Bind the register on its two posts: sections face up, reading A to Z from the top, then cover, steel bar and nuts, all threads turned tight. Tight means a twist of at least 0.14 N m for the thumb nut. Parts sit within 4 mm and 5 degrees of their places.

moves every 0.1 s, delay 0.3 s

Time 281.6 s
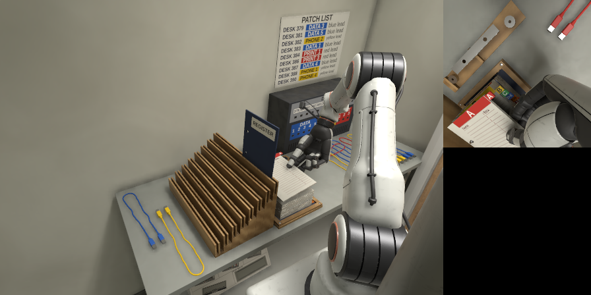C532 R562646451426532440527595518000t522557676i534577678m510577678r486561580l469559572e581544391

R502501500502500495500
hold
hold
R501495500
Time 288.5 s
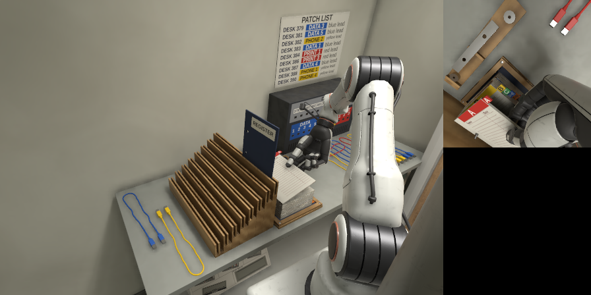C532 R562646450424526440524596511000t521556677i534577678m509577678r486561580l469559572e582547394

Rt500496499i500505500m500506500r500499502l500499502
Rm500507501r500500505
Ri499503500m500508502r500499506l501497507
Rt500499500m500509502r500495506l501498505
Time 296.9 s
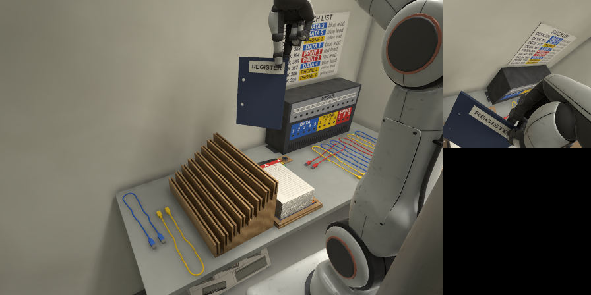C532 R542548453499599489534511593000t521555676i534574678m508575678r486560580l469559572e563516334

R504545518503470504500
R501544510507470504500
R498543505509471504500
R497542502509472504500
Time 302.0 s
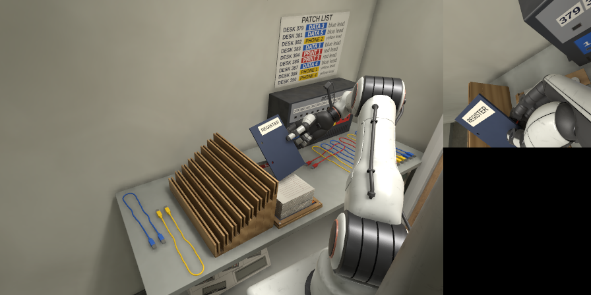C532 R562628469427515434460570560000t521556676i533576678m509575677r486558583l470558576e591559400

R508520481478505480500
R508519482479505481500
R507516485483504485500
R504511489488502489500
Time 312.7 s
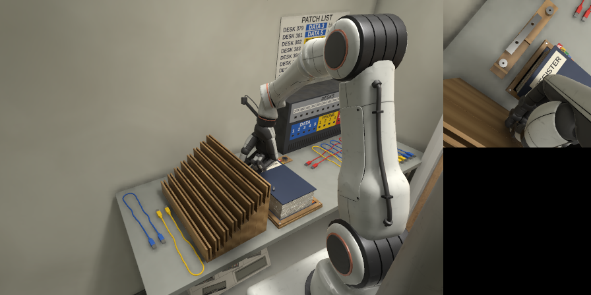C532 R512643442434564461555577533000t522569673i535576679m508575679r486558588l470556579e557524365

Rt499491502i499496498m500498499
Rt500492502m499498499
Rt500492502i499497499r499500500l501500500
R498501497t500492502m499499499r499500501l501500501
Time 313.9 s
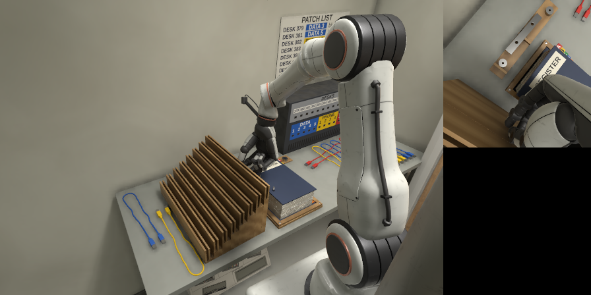C532 R514642442434564460555577533001t521556674i535578679m507579678r486559587l470556579e557524365

R482453510513481498500m501500499
R471460508514479498500i499500499r500499501
R462467505515477498500t500501500m500499500r500499501
R456473504516476499500m500499500
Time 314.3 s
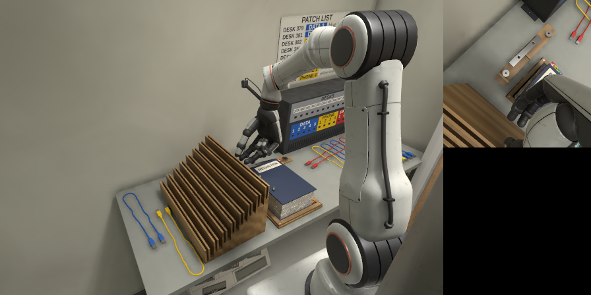C532 R515628447440568458550573547031t521540676i535592679m508593679r486559592l470555584e558522360

R454476502515477499500t501501500i500499500
R455477502515477499500
R457480501516477499500
R462486500516478499500
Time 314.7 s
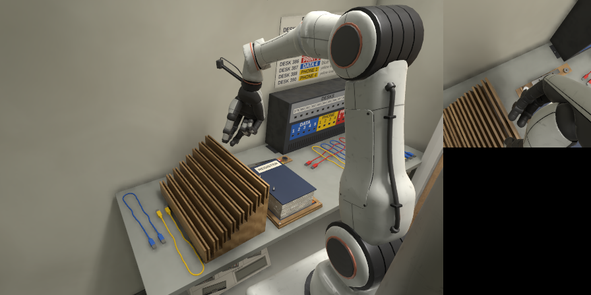C532 R501613450458580457531557576030t521541676i534592678m508592678r486558593l470556585e555520355

R470495498516478500500
R479503497515478500500
R487507496513482500500
R492507497510487500500
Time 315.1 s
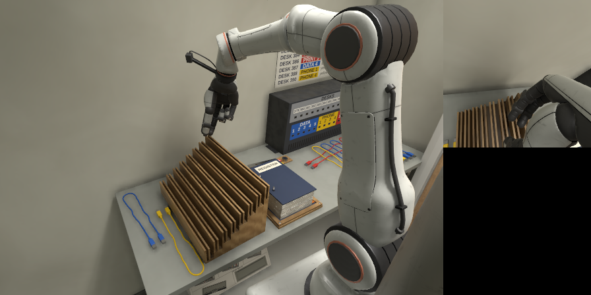C532 R483606451475590465501537593029t522541676i534591678m508592678r486558593l470556585e552520352

R498506498505493501500
R500503498502497501500
R502500499
hold
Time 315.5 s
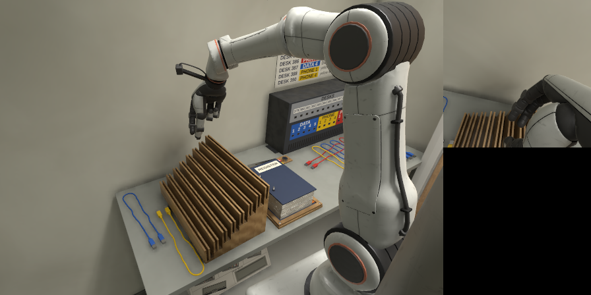C532 R476608450485596478474518595029t522541676i534591678m508591678r486558593l470556585e552519348

hold
hold
B500498500
B500492500
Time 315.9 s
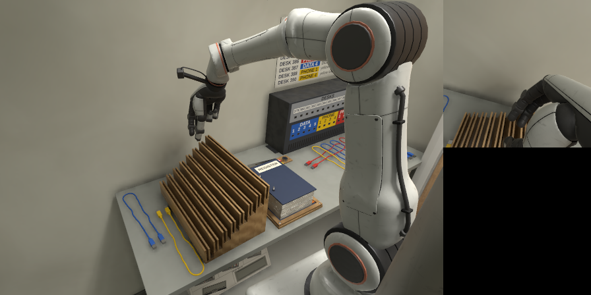C532 R476609450485596478472517595029t522541676i534591678m508591678r486558593l470556585e552519348

B500481500
B500469500
B500458500
B500450500
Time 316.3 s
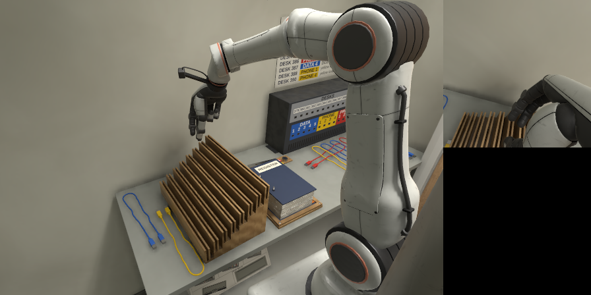C532 R477609451485596478472517595029t522541676i534591678m508591678r486558593l470556585e554519349

B500443501
B500439501
B500435500
B500434500
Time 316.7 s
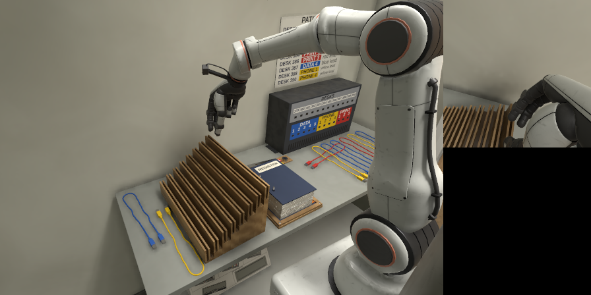C532 R495609460485596478472517595029t522541676i534591678m508591678r486558593l470556585e569519356

B501436501
B501439501
B500445500
B500451500
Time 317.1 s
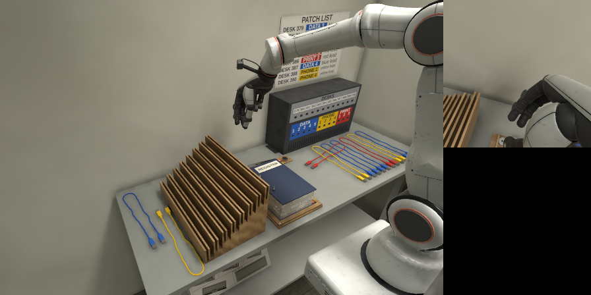C532 R523609474485596478472517594029t522541676i534591678m508591678r486558593l470556585e600519372

B500460500
B500469500
B500481500
B500492500
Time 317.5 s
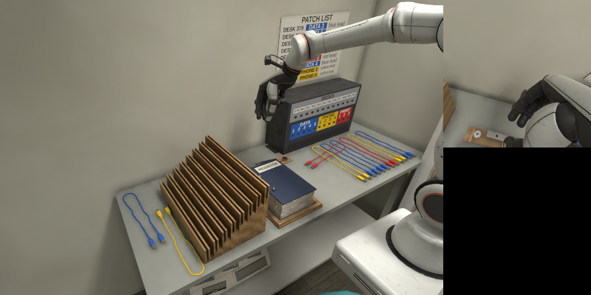C532 R541609483484596478472517594029t522541676i534591678m508591678r486558593l470556585e616519380

hold
hold
R501500499 B500499500
R502504500e500505500
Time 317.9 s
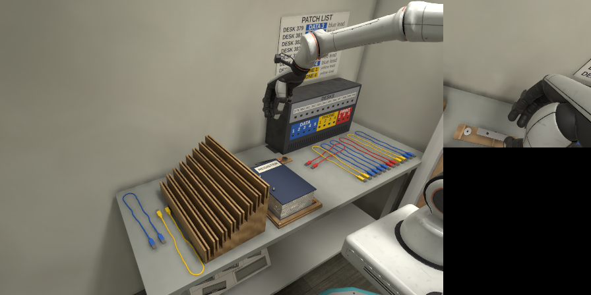C532 R547609486484596478472517594029t522541676i534591678m508591678r486558593l470556585e624519385

R502511500e500512500
R500517499e500518500
R500521499e500520500
R501524499e500521501
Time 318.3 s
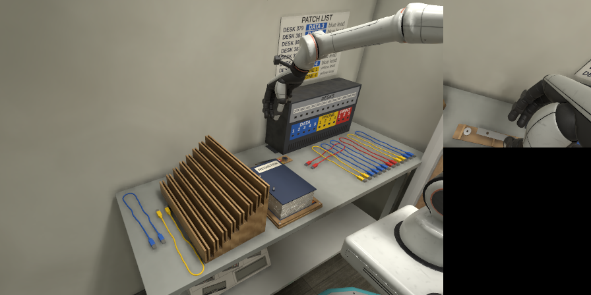C532 R547611486485596478472517594029t522541676i534591678m508591678r486558593l470556585e624519385

R501524499e500521501
R501520499e500520500
R501519499e500520500
R501519499e500520500
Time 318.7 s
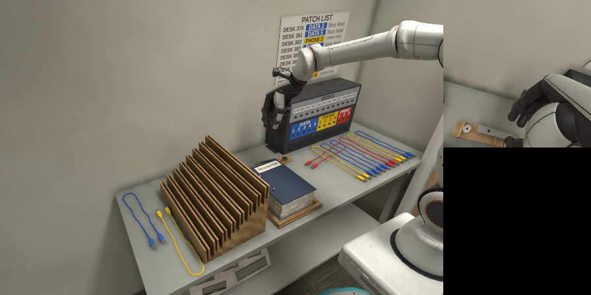C532 R547621486485596478472517594029t522541676i534591678m508591678r486558593l470556585e624528385

R501518500e500520500
R501517500e500520500
R501518499e500520500
R501518499e500520500
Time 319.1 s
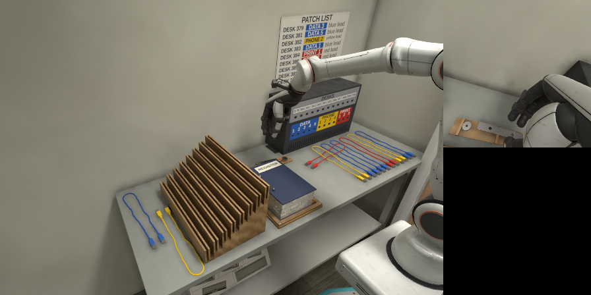C532 R547630486485596478472517594029t522541676i534591678m508591678r486558593l470556585e624537385

R501521499e500521500
R501520499e500521500
R501519499e500521500
R501517500e500520500
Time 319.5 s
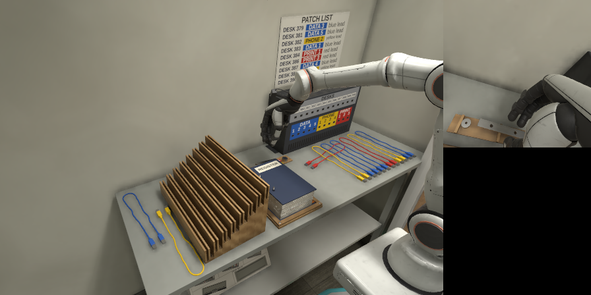C532 R547638486485596478472517594029t522541676i534591678m508591678r486558593l470556585e624545385

R501514500e501520499
R501508499e501514499
hold
hold
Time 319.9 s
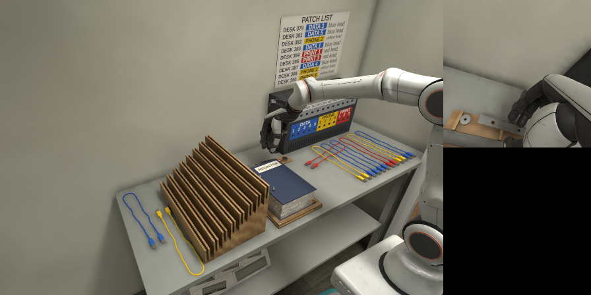C532 R547647486485596478472517594029t522541676i534591678m508591678r486558593l470556585e624555385

hold
hold
hold
R495505500503496500500
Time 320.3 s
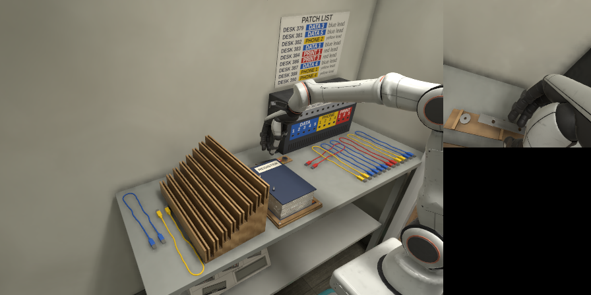C532 R547648486485596478472517594029t522541676i534591678m508591678r486558593l470556585e624558384

R489511500506492500500
R482519500509487499500
R479523500511484499500
R481521500510486499500
R486514500508490500500
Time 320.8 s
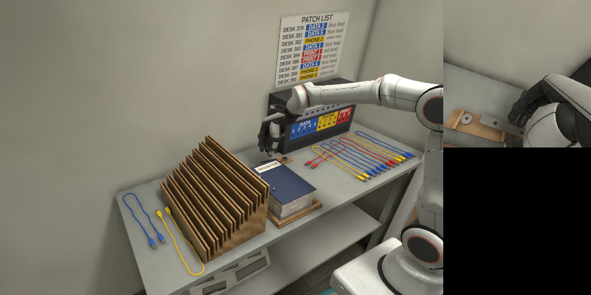C532 R545651486486597481466513593029t522541676i534591678m508591678r486558593l470556585e624558385

R494506500504495501500
R499502499
hold
hold
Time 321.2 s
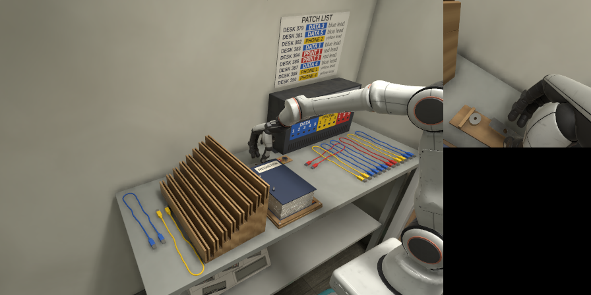C532 R537659487491599493448502586029t522541676i534591678m508591678r486558593l470556585e620560387

R499506501500503500500
R498512503500505500500
R498513502500504500500
R500511501501502500500
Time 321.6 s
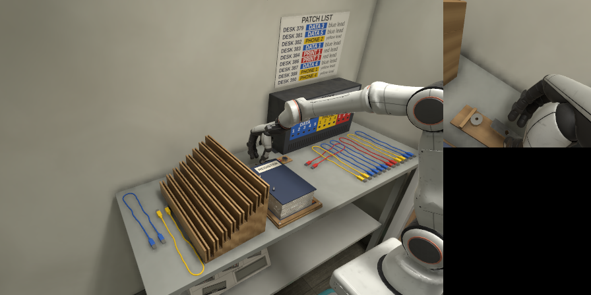C532 R536660487490599493447500585029t522541676i534591678m508591678r486558593l470556585e620560387

R501510499
R501507499
R501503499
hold
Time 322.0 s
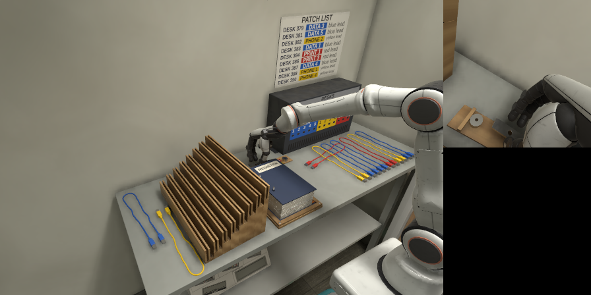C532 R535666488490599494452501588029t522541676i534591678m508591678r486558593l470556585e618561389

R501499500
R501499500
Rt500501500i500497500m501496499
Rt500503500i500495500m501494499
Ri500495500m500494500
Rt500503500i500495500m500495500
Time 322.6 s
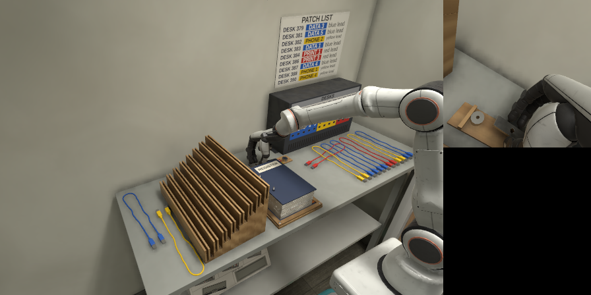C532 R535668488490599494452500588029t522541676i534591678m508591678r486558593l470556585e618561390

Rt500503500i500495500m500495500
Rt499500500i499499500m500499500
Rt501510497i498496498m499496498r500500498l501500498
Rt502521493i498491496m499491495r500500496l501500496
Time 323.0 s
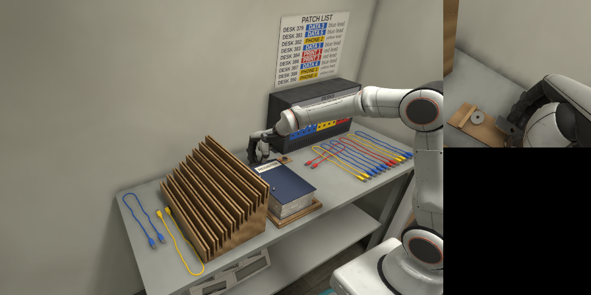C532 R535668488490599494452500588020t522544676i534585678m509585678r486558593l470556585e618561390

Rt503528490i498487495m499487493r500500496
Rt502526491r500500496l501501496
Ri498487495m499487494r500501496l501501496
Rr500501496
